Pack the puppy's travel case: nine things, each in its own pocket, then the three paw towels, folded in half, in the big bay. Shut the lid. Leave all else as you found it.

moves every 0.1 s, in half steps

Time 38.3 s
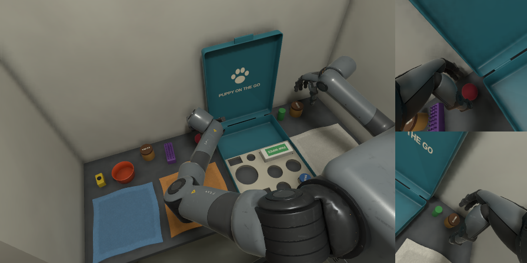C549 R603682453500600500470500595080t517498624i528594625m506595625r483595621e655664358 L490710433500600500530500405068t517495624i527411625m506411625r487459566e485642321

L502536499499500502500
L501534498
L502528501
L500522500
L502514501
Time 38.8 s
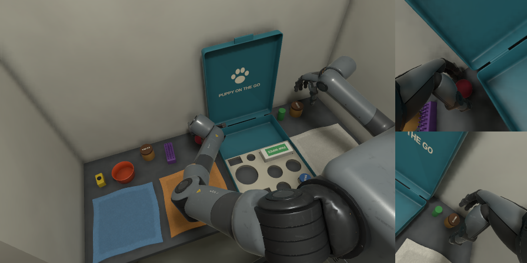C549 R603682453500600500470500595080t517498624i528594625m506595625r483595621e655664358 L490718433500600500530500405068t517495624i527411625m506411625r487459566e489644323

L501506498
hold
L498500499
hold
Lt500498500i500503500m500503500
Lt500496500i499505500m500505500
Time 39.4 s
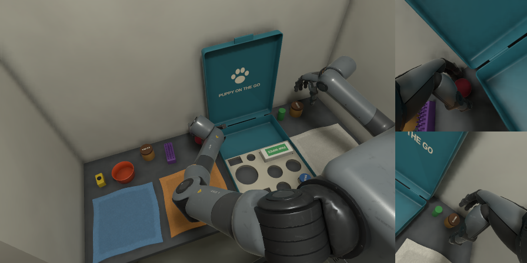C549 R603682453500600500470500595080t517498624i528594625m506595625r483595621e655664358 L490719433500600500530500405067t517495624i527412625m506411625r487459566e489645323

Li499505500m500505500
L500500500t500496500i499505500m500505500
Lt500496500i500505500m500505500
Lt500496500i500505500m500505500
Lt500496500i500505500m500505500
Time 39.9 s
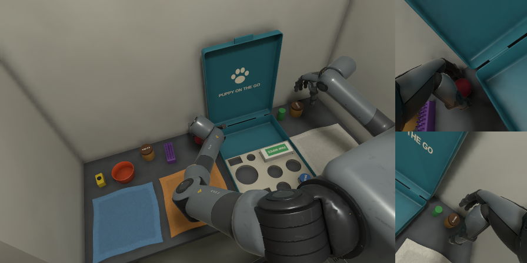C549 R603682453500600500470500595080t517498624i528594625m506595625r483595621e655664358 L490719433500600500530500405053t517489624i527420625m506420625r487459566e489645323

Lt500496500i500505500m500505500
Lt500496500i500505500m500505500
Lt500496500i500505500m500505500
Lt500496500i500505500m500506500
Lt500501500i500502500m500501500
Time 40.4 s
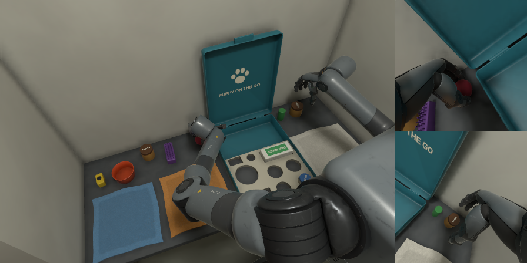C549 R603682453500600500470500595080t517498624i528594625m506595625r483595621e655664358 L490719433500600500530500405042t517485624i526427625m506427625r487459566e489645323

Lt500496499m500501499
Lt500491499i500502500m500503499r500500498
Lt501488498i500504499m500505498r500500497
hold
Lt501489499i499506499m500507499r500500497
